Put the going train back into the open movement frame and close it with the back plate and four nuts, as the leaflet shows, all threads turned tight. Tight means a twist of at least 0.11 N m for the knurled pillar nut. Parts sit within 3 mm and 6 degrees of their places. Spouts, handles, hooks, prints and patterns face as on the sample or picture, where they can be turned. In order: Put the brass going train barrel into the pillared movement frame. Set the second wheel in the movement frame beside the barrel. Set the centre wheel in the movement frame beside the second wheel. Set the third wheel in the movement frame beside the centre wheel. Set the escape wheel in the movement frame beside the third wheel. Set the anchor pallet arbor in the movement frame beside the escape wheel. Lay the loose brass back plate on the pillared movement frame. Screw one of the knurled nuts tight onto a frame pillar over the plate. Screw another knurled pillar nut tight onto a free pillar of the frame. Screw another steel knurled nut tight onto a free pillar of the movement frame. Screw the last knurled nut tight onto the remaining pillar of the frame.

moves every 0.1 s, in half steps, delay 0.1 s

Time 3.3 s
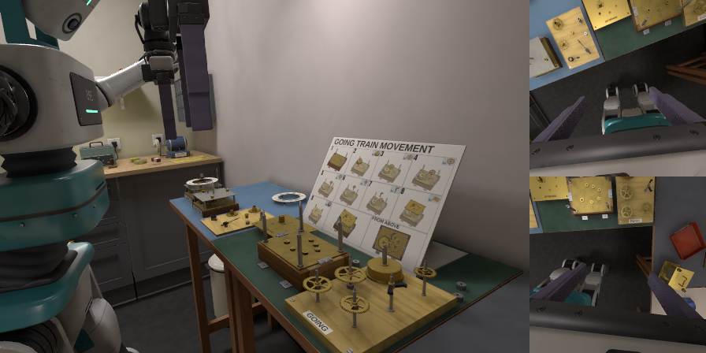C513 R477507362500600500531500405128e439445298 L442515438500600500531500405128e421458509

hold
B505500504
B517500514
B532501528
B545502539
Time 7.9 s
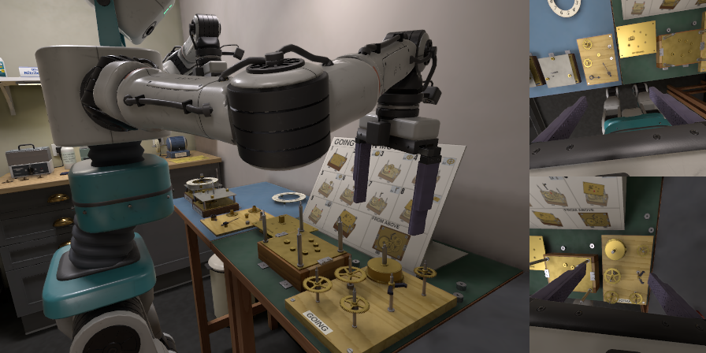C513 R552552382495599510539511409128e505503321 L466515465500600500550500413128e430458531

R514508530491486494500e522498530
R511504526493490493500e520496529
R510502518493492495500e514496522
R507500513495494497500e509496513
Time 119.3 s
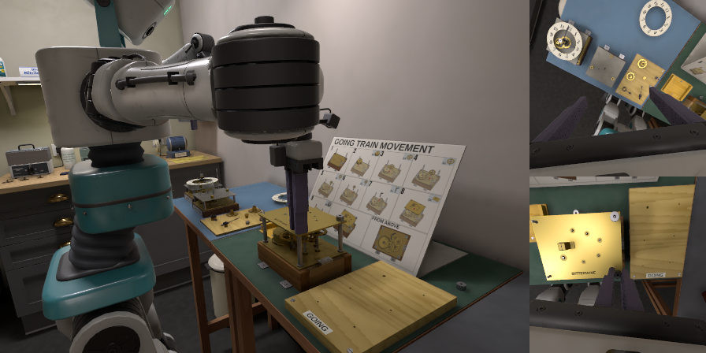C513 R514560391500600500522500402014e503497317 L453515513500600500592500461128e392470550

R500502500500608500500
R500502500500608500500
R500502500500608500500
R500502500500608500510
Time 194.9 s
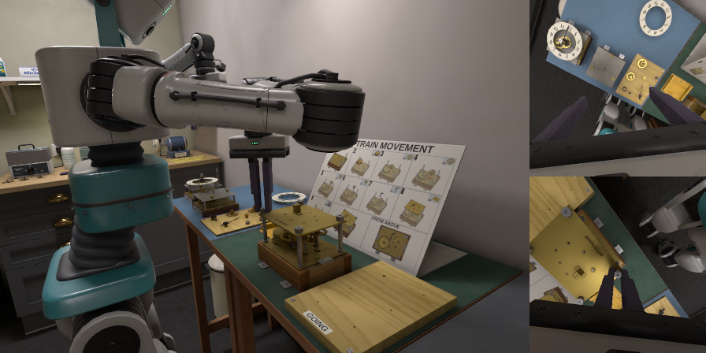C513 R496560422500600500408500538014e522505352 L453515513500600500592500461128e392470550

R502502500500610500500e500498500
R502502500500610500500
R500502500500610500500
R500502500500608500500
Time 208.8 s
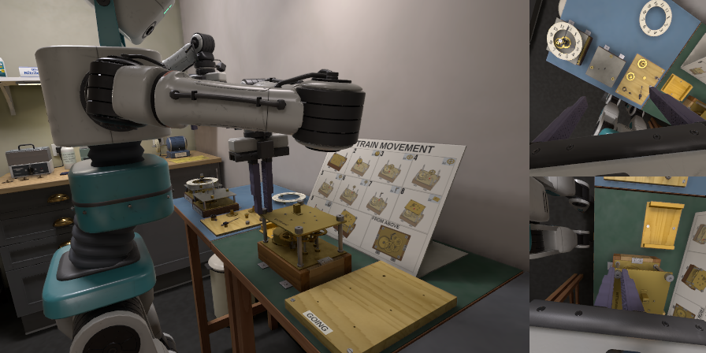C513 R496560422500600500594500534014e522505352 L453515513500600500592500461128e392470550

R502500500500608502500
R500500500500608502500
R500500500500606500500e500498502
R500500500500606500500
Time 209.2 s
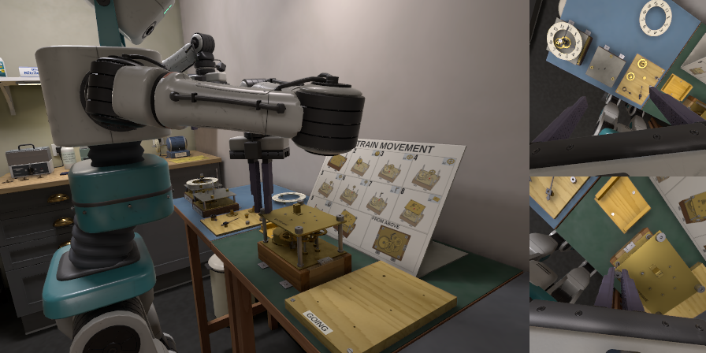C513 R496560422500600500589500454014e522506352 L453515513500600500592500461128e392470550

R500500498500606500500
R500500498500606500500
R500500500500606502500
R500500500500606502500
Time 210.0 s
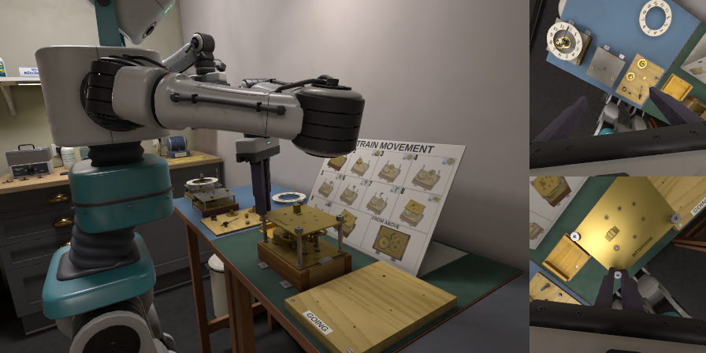C513 R496560422500600500449500414014e522506353 L453515513500600500592500461128e392470550

R500500500500562500500
hold
hold
hold
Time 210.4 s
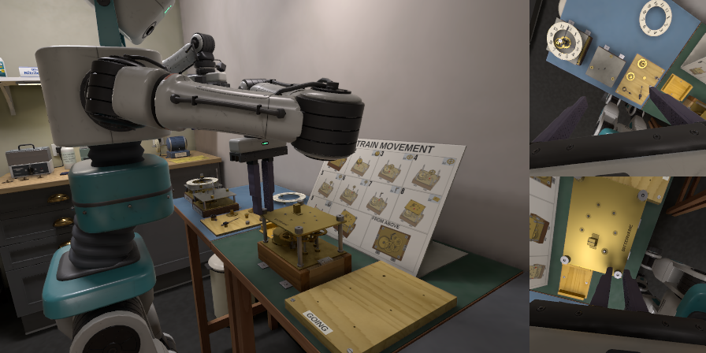C513 R496560422500600500421500439022e521507353 L453515513500600500592500461128e392470550

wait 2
R500500500500454500500
R500500500500408500500
R500500500500394500500
R500498500500394500500
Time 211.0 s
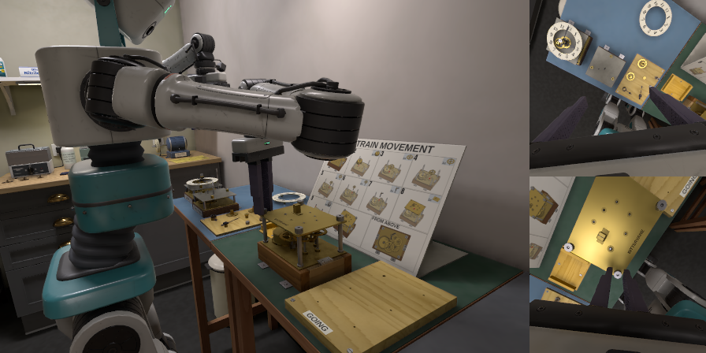C513 R496560422500600500447500415022e521507353 L453515513500600500592500461128e392470550

R500498500500392500500
R500500500500392500500e502490498
R500502500500392500500
R502500500500392500500
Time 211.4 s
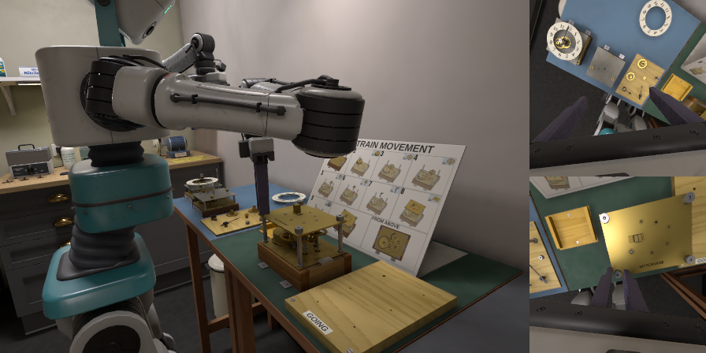C513 R496560422500600500526500403022e522506352 L453515513500600500592500461128e392470550

R502500500500392500500
R500500500500392500500
R500500500500392500500
R500500500500392500500
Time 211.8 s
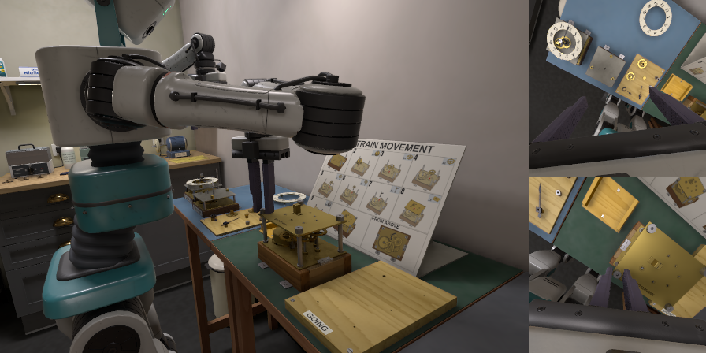C513 R496560422500600500589501454022e522505352 L453515513500600500592500461128e392470550

R500500500500392500500
R500500500500392500500e502490500
R500500500502392500500
R500500500502392500500
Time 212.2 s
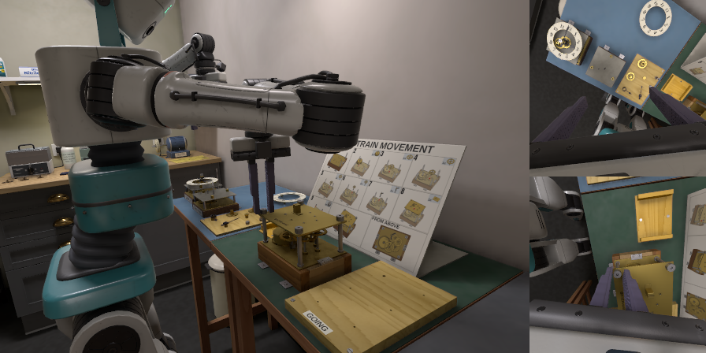C513 R496560422499600500594501534022e522504352 L453515513500600500592500461128e392470550

R500500498500392498500
R500498500500392498500
R500498500500392500500
R500500500500392500500
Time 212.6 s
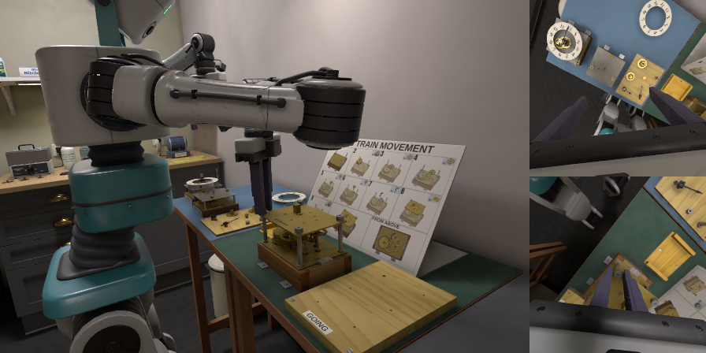C513 R496560422500600500539500592022e522504352 L453515513500600500592500461128e392470550

R500500500502394500500
R500500500502392500500e500490498
R500500500500392500500
R500500500500392500500
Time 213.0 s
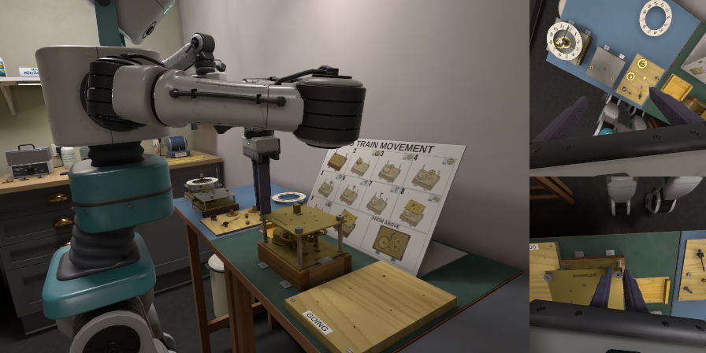C513 R496560422500600501458500591022e522503352 L453515513500600500592500461128e392470550

R500500500500392500500
R500500500500392500478
R500500500500392500500
R500500500500402500500
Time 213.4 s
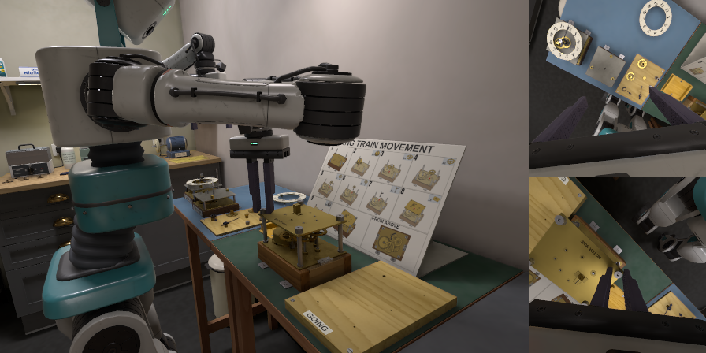C513 R496560422500600500405500531022e522502352 L453515513500600500592500461128e392470550

R500500500500446500500
R500500500500500500500
R500500500500552500500e501494496
R500500500500590500500
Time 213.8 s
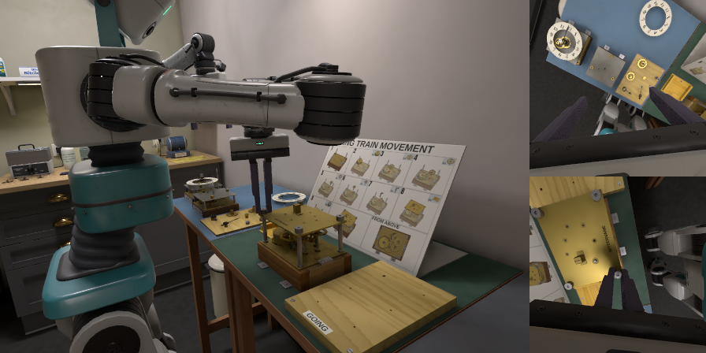C513 R496560422500600500400500490014e522503352 L453515513500600500592500461128e392470550

R500500500500604500500
R500500500500606500500
R502500500500608500500
R502500500500608500500
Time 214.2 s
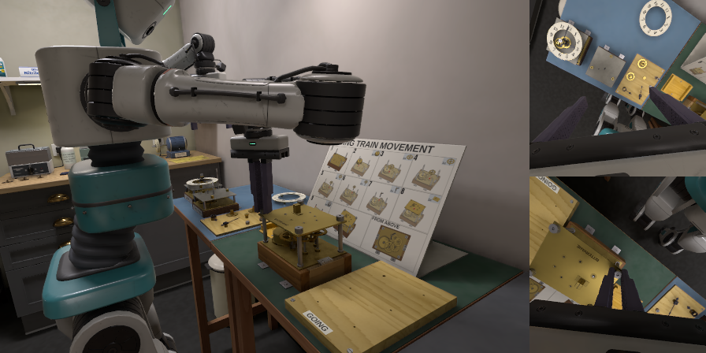C513 R496560422500600500420500560014e522503352 L453515513500600500592500461128e392470550

R502500500500606500500
R502500500500606500500e500498500
R502500500500606500500
R502500500500608500500
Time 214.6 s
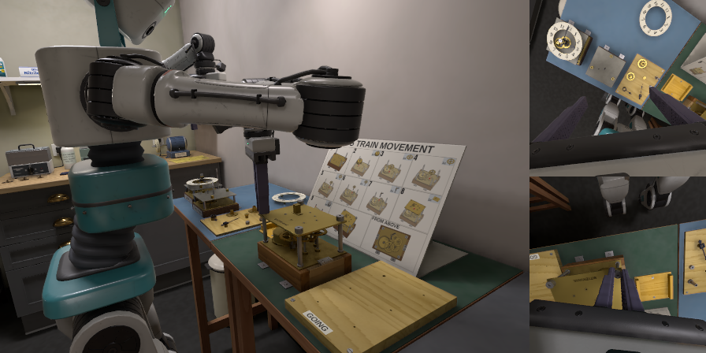C513 R496560422500600500489500599014e522503352 L453515513500600500592500461128e392470550

R502500500500608500500
R502500500500606500500
R502500498500606500500
R502500498500606500500e500498498
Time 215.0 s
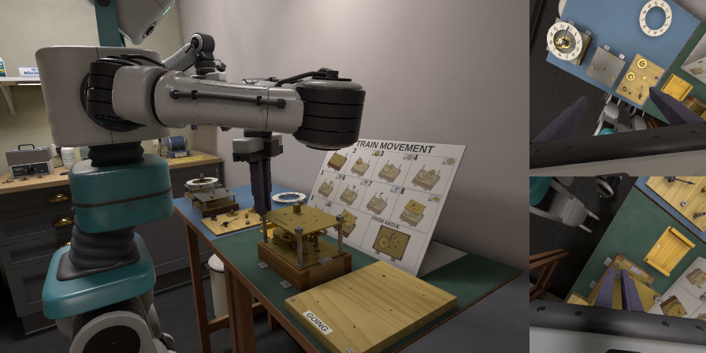C513 R496560422500600500565500576014e522504352 L453515513500600500592500461128e392470550

R502500498498606500500
R502500498498608500500
R502500498500608500500
R502500498500606502500
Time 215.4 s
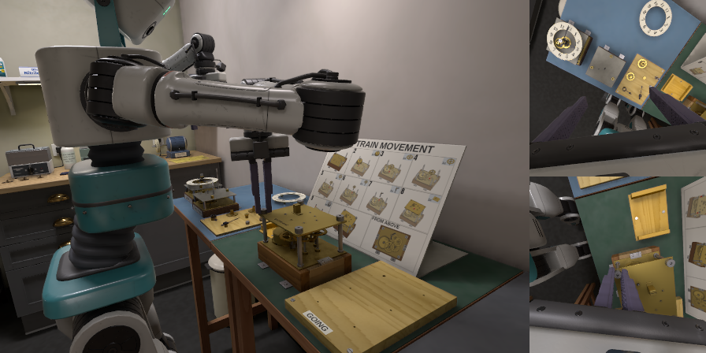C513 R496560422500600500600500504014e522505353 L453515513500600500592500461128e392470550

R500500498500606502500
R500500498498606500500e502498500
R500500498498606500500
R500500498500608502500
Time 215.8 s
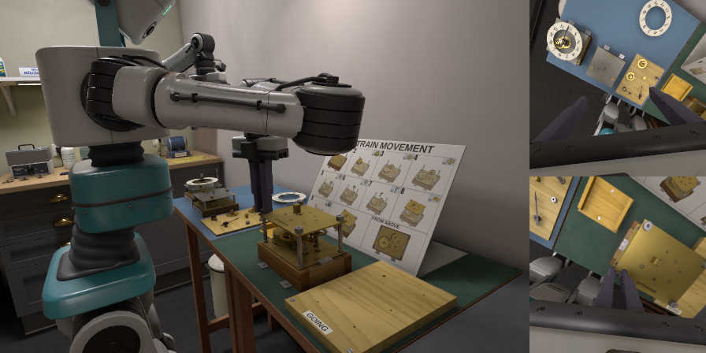C513 R496560422500600500564500423014e522505352 L453515513500600500592500461128e392470550

R500500498500608502500
R500500498498606500500
R500500498498606500500
R500500500500606500510
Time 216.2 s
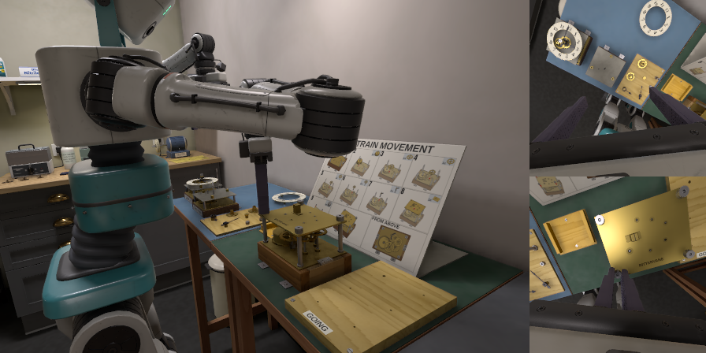C513 R496560422500600500498500400014e521506353 L453515513500600500592500461128e392470550

R500500500500606500509e500500500
R500500500500600502500
R500500500500562502500
R500500500500520500500
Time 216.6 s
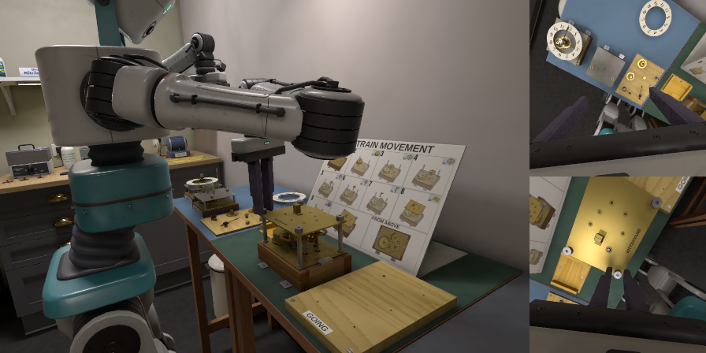C513 R496560422500600500427500432024e521507352 L453515513500600500592500461128e392470550

hold
hold
hold
hold
R500500500500454500500
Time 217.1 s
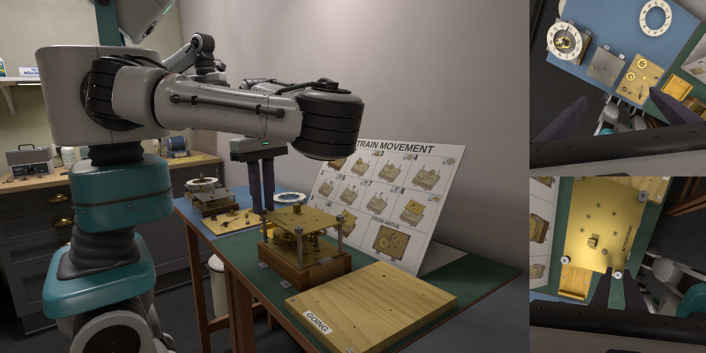C513 R496560422500600500421500439023e521507352 L453515513500600500592500461128e392470550

R500500500500408500500
R500500500500394500500
R500500500500394500500
R500500500500392500500
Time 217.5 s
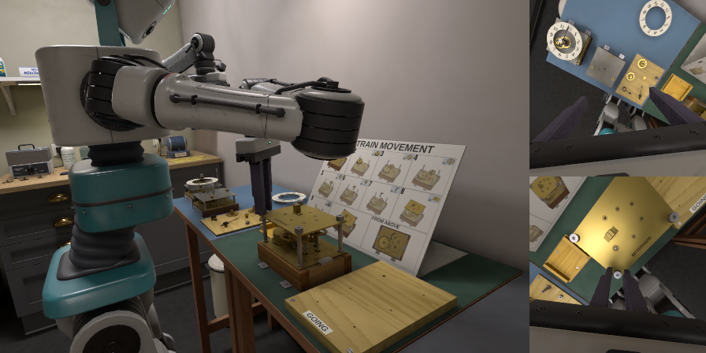C513 R496560422500600500465500406023e521507352 L453515513500600500592500461128e392470550

R500500500500392500500e502490500
R500500500500392500500
R500500500500392500500
R500500500500392500500
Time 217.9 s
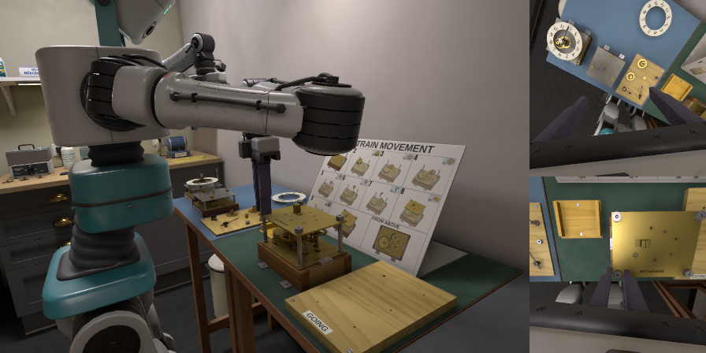C513 R496560422500600500545500411023e522506352 L453515513500600500592500461128e392470550

R500500500500392500500
R500500500500392500500
R500500500502392500500
R500500500502392500500e500490500
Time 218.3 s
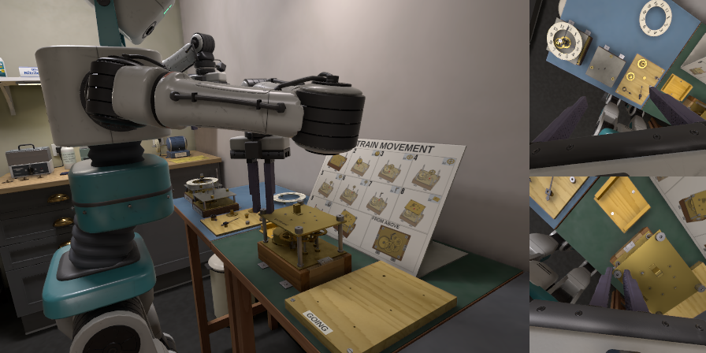C513 R496560422499600500596501473023e522505352 L453515513500600500592500461128e392470550

R500500500500392498500
R500500500500392498500
R500500500500392500500
R500500500500392500500
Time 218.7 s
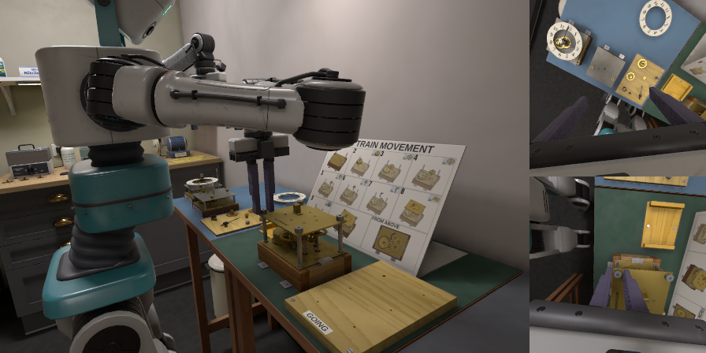C513 R496560422500600500585500553023e522504352 L453515513500600500592500461128e392470550

R500500500500392500500
R500500500500392500500
R500500500500394500500e502490498
R500500500502394500500
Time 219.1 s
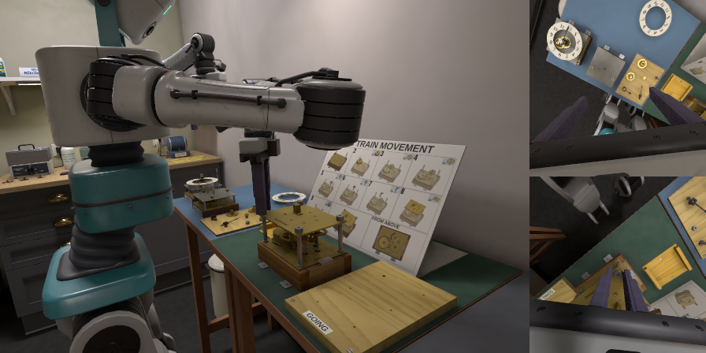C513 R496560422500600500519500598023e522504353 L453515513500600500592500461128e392470550

R500500500500392500500
R500500500500392500500
R500500500500392500500
R500500500500392500500
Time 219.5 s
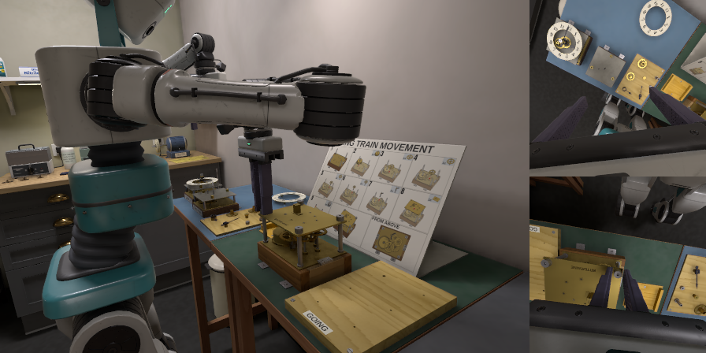C513 R496560422500600500441500581023e522503352 L453515513500600500592500461128e392470550

R500500500500392500477
R500500500500392500500
R500500500500400500500
R500500500500446500500
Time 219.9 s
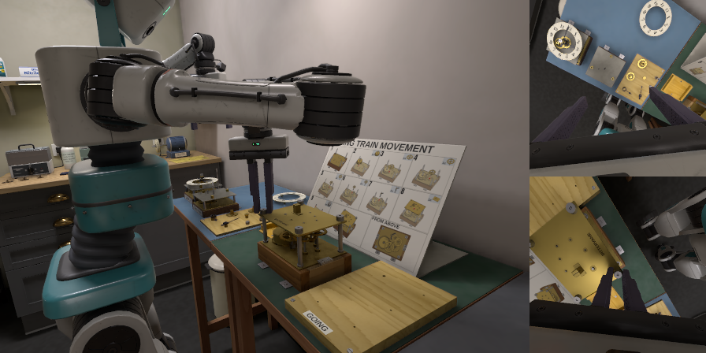C513 R496560422500600500401500511014e522503352 L453515513500600500592500461128e392470550

R500500500500500500500e501494496
R500500500500552500500e501494496
R500500500500590500500
R500500500500602500500
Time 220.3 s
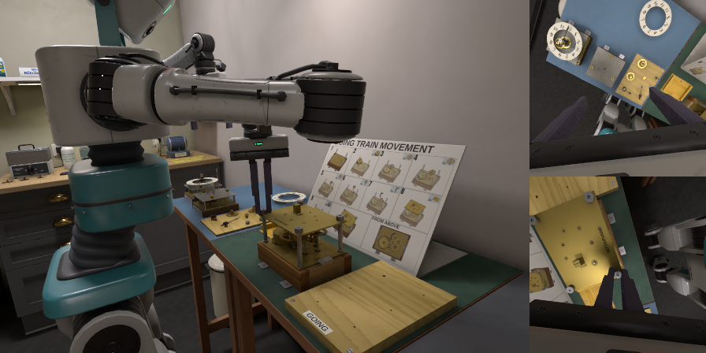C513 R496560422500600500400500504014e522502352 L453515513500600500592500461128e392470550

R500500500500604500500
R502500500500606500500
R502500500500606500500
R502500500500606500500e500498500
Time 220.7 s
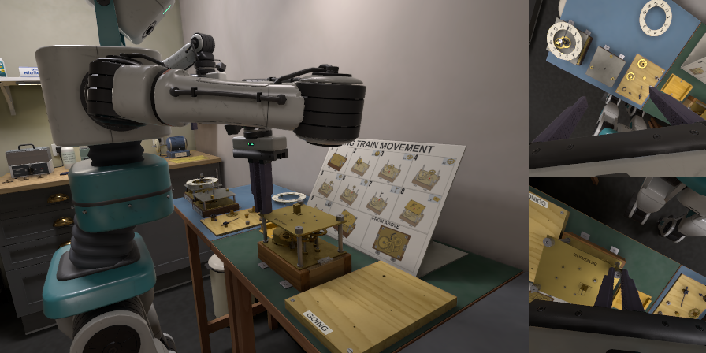C513 R496560422500600500433500575014e522503352 L453515513500600500592500461128e392470550

R502500500500606500500
R502500500500606500500
R502500500500606500500
R502500500500606500500
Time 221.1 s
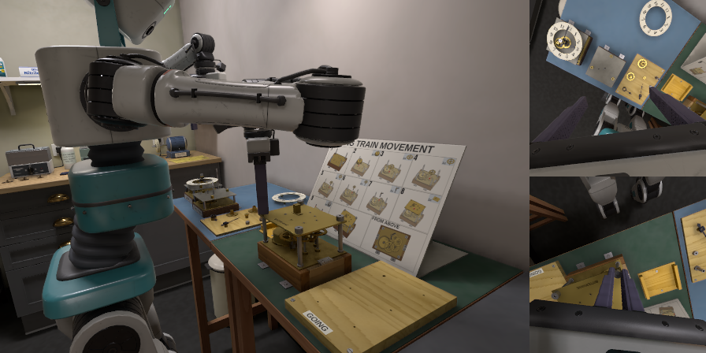C513 R496560422500600500508500600014e522503352 L453515513500600500592500461128e392470550

R502500500500604500500
R502500500500604500500e501498494
R502500500500606500500
R502500498500606500500
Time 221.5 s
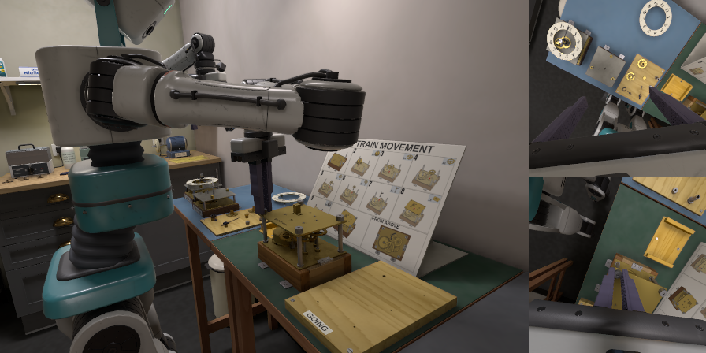C513 R496560422500600500577500563014e522504352 L453515513500600500592500461128e392470550

R502500498500606500500
R502500498500606500500
R502500498500606500500
R500500498498606500500
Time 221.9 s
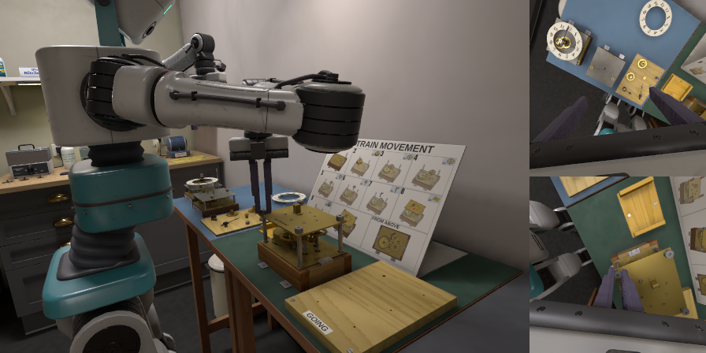C513 R496560422500600501599500487014e522505352 L453515513500600500592500461128e392470550

R500500498498604500500e502498500
R500500498500604500500
R500500498500606500500
R500500498500606502500
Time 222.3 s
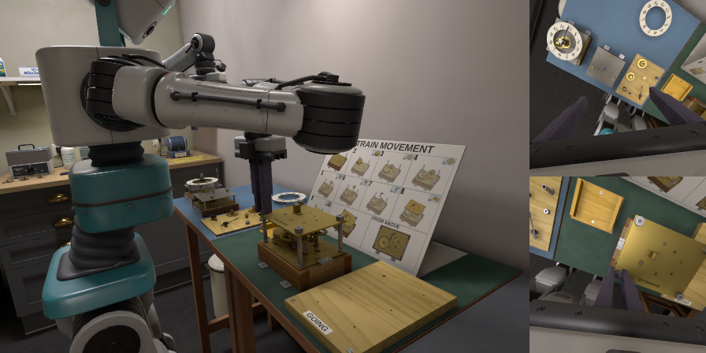C513 R496560422500600500559500420014e522505352 L453515513500600500592500461128e392470550

R502500500500606502500
R502500500498606500500
R502500500498602500500
R502500500500578500500
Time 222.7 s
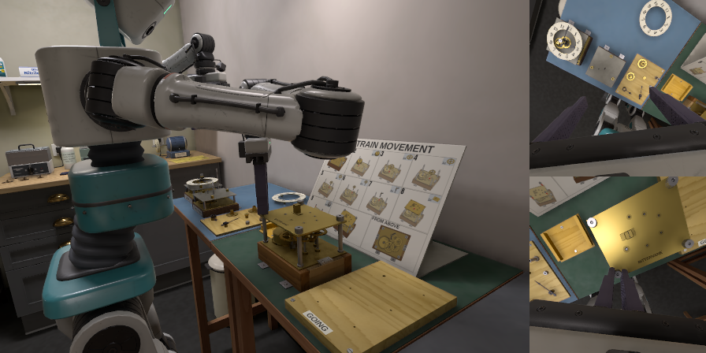C513 R496560422500600500484500401013e521507353 L453515513500600500592500461128e392470550

R500500500500548500500e502492498
R500500500500524500500
hold
hold
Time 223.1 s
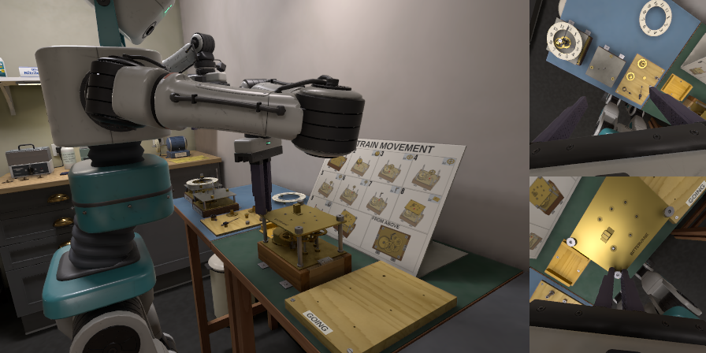C513 R496560422500600500447500415014e521506352 L453515513500600500592500461128e392470550

R500500500500502500510
hold
hold
hold
R500500500500500500500
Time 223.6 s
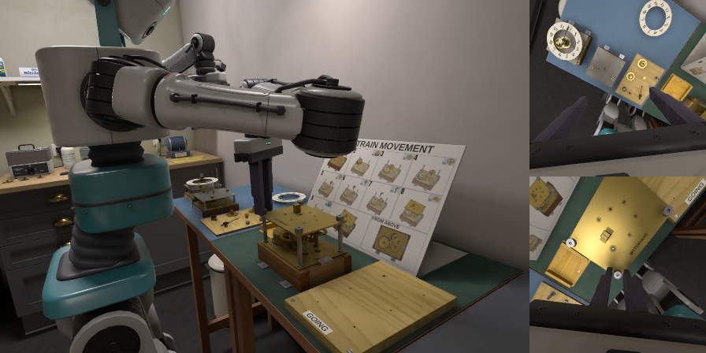C513 R496560422500600500446500416024e521506352 L453515513500600500592500461128e392470550

hold
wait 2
R500490500
R500476500500500500503
R502456498
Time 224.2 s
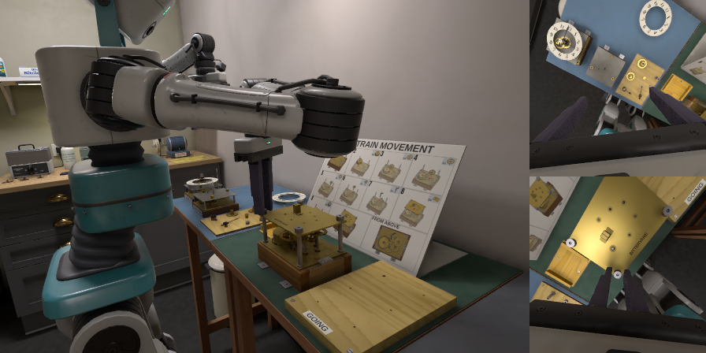C513 R496560422500600500446500416024e522506352 L453515513500600500592500461128e392470550

R505440493500500500528e505452497
R516438478e499438476
R529442462500500500540e490444449
R541448447500500500538e479460435
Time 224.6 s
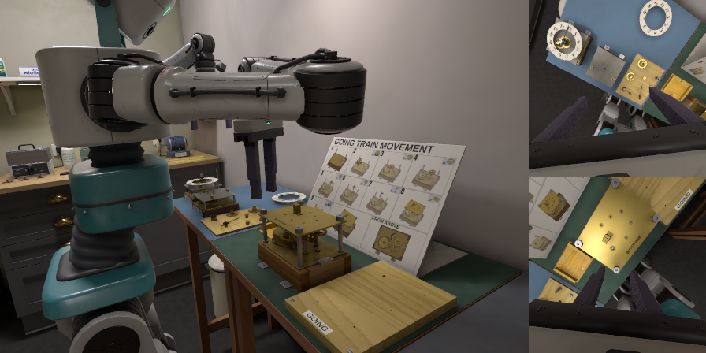C513 R498548420500600500446500416052e522497350 L453515513500600500592500461128e392470550

R545452440500500500540e473478428
R544458442498500500528e473484436
R539466449498500500517
R528474466
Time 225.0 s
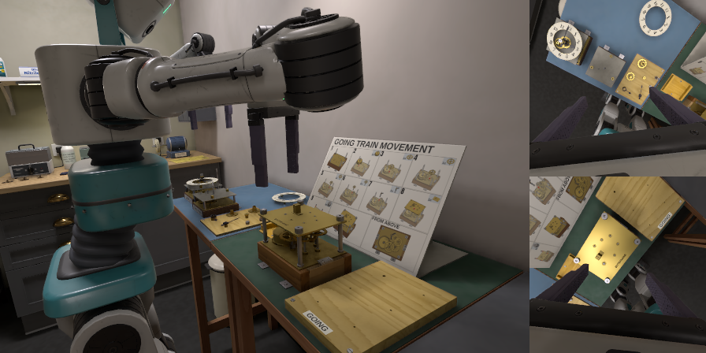C513 R507537407500600501446500416118e516490335 L453515513500600500592500461128e392470550

R516484478
R508492490
hold
hold
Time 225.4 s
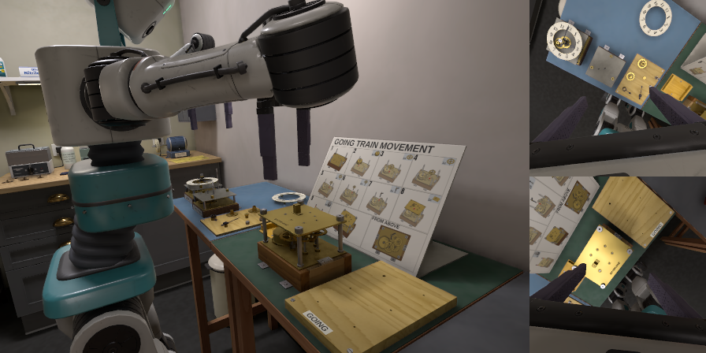C513 R511533402500600501446500416128e514490330 L453515513500600500592500461128e392470550

hold
hold
hold
hold
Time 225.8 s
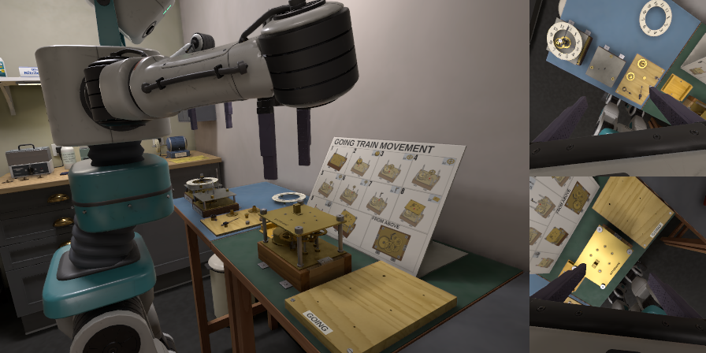C513 R511533402500600500446500416128e514489331 L453515513500600500592500461128e392470550

hold
hold
hold
hold
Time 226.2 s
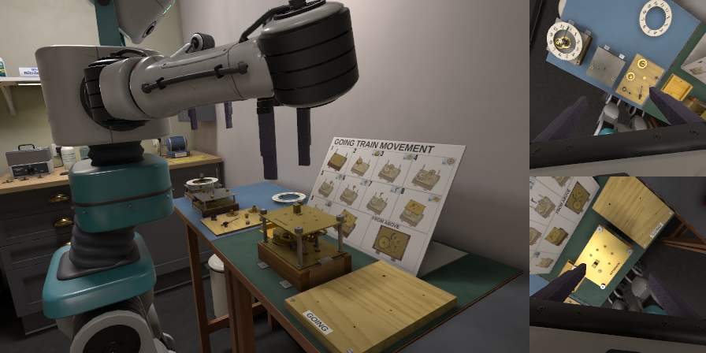C513 R511533402500600500446500416128e514489331 L453515513500600500592500461128e392470550

done
